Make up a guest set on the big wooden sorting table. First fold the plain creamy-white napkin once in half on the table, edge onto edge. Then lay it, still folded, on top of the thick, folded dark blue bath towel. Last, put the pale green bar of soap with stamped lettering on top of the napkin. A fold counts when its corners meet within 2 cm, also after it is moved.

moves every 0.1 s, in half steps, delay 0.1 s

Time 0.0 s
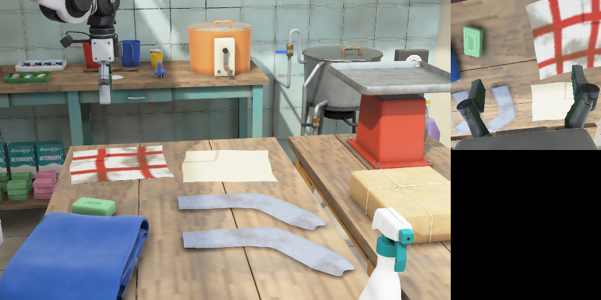C519 R425594627500600500489500599126e348491535

hold
B500503500
B500509500
B500519500
B500530500
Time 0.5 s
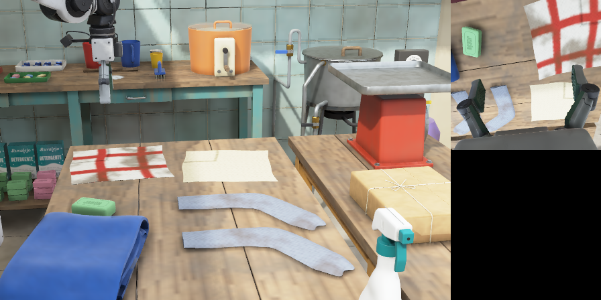C519 R425594629500600500489500599126e348491536

B500540501
B500548501
B500555501
B500561500
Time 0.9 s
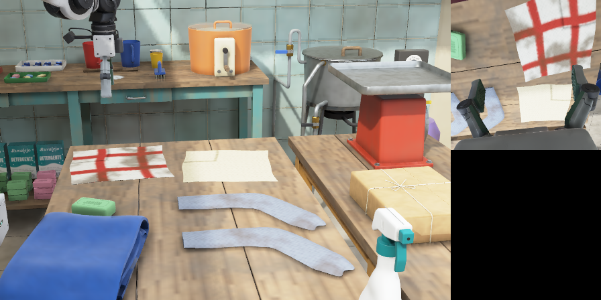C519 R422594646500600500488500599126e346491551

B501565500
B501569500
B500572501
B500573501
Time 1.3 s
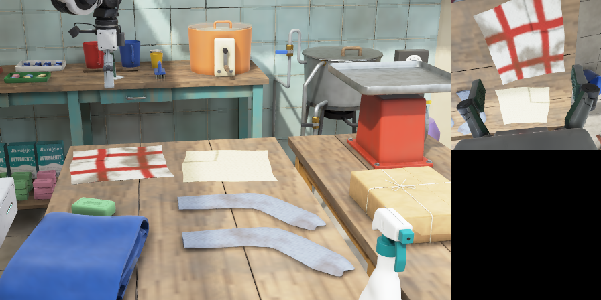C519 R420594673500600500488500599126e344491578

B500572501
B500569501
B501566501
B501561500
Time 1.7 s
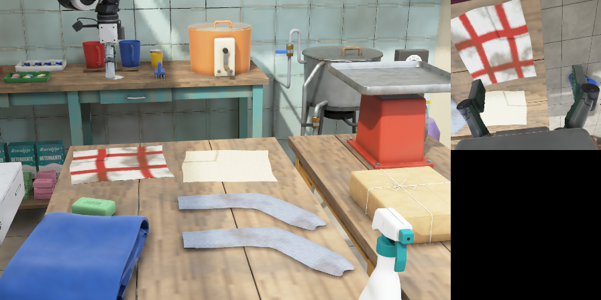C519 R415594703500600500488500599126e340491607

B500555500
B500547500
B501539501
B500530500
